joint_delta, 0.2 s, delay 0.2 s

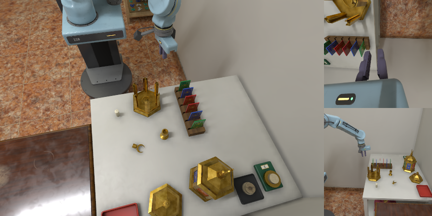R joints -31 37 8 90 -26 59 -73, 521 330 196, 8 0 -100, -98 -20 -8, 16. Torso joints 514. Camera 1030 180 707, -45 15 -88, 24 97 5

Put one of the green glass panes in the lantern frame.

R497652502251521617510500
